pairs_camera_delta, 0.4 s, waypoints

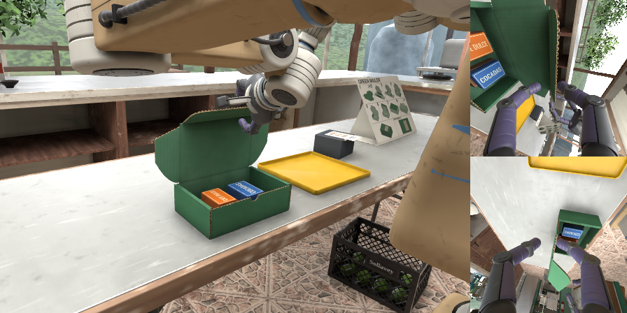R 97 -133 889, -48 86 16, 61 46 -65, 25, tips 0 -21 146, 0 21 146. L 13 -95 706, -31 8 95, -22 -97 1, 27, tips 0 22 146, 0 -21 146. Base. Camera 1183, 4 -95 -32

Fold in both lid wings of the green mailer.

R: position x=-1 y=+0 z=+0 grip=+1 thumb thumb_x=+0 thumb_y=+0 thumb_z=+0 index index_x=+0 index_y=+0 index_z=+0 | L: position x=-93 y=+15 z=-13 rotation rx=-18.5 ry=+7.7 rz=-9.8 grip=-1 thumb thumb_x=+0 thumb_y=-1 thumb_z=+0 index index_x=+0 index_y=+0 index_z=+0 | base forward=+0 left=+0 turn_left=+0.0
